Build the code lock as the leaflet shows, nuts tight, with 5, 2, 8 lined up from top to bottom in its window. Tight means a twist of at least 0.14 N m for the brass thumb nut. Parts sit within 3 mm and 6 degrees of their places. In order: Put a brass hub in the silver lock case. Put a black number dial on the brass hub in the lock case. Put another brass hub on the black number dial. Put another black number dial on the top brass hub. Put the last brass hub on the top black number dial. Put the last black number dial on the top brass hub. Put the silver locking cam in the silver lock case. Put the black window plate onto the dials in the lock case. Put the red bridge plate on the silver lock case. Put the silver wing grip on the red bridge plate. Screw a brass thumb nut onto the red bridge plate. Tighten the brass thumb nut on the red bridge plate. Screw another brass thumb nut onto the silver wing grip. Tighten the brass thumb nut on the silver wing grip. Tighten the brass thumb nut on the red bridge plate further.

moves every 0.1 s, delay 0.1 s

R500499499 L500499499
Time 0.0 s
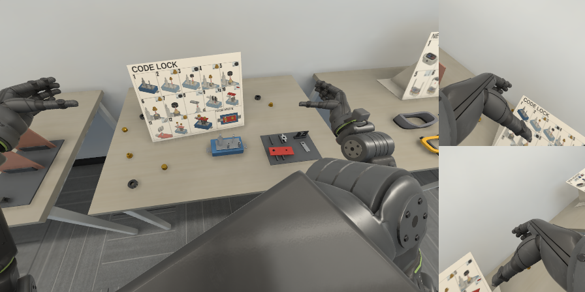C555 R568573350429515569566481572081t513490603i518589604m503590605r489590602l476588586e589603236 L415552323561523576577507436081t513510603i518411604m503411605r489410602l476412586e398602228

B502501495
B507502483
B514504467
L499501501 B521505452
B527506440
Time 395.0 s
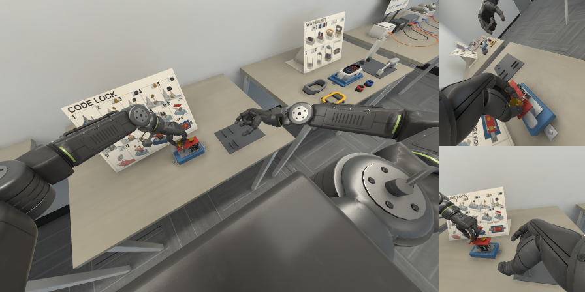C555 R519607347429564472464500593032t512508604i512570605m505537562r492534555l482533550e614554293 L458629345500600500408500460012t516474604i520449605m504449605r492464547l482465543e408567272

hold
hold
Lt493476489
hold
hold
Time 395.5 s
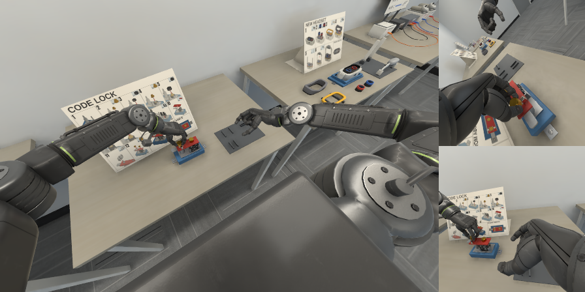C555 R519607347429564472464500593032t512508604i512570605m505537562r492534555l482533550e613554293 L458629345500600500408500460012t516474604i520448605m504449605r492464547l482465543e408567272

Lt496487496i499506498m501507497
Lt501500500i500501500m500501500
Lt500501500i500499500m500499500
Lt500501500i500498500m499498500
Lt499501500i500498500m500498500
Lt499502500i500497500m500497500
Lt497505500i500495500m501495500r500500501l500501502
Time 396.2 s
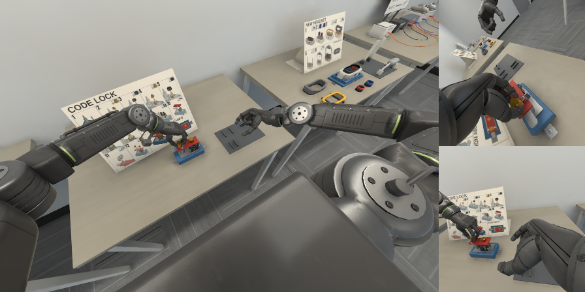C555 R519607347429564472464500593032t512508604i512570605m505537562r492534555l482533550e614554293 L458629345500600500408500461018t517477604i521445605m504446605r492464547l482465543e408567272

Lt497504500i499497500m501495500r500502505
Lt497502500l501502505
Lr500501503l500501502
Li500499500m501499500r500500502
Lt499500500r500500502l500500501
L500499499501497500500r500501502
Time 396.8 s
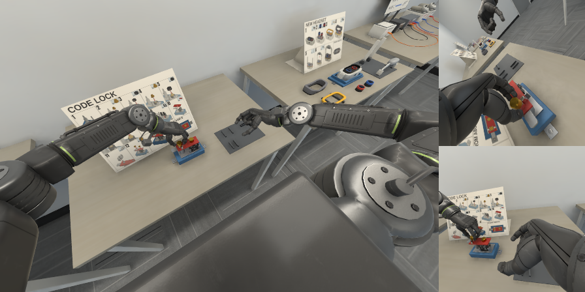C555 R519607347429564472464500593032t512508604i512570605m505537562r492534555l482533550e613554293 L458629345500600500408500461026t513480604i520441605m505441605r492466553l481467547e408567272

L500499499501493500500r500500502
L500499498500486500500r500500502l500500501
L500499498500478500500l500500501e491484497
L500499499500471500500l501500502
L500499499500467500500
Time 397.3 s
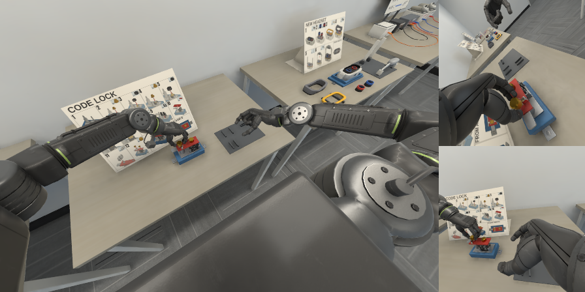C555 R519608347429564472464500593032t512508604i512570605m505537562r492534555l482533550e614555293 L458629345499600500419500442027t513480604i520441605m505441605r492466555l482467549e405563271

L500499498500465500500
L501498497500464499500e499476502
L501498497500464499500
L501498498501464499500
L501498499501463500500
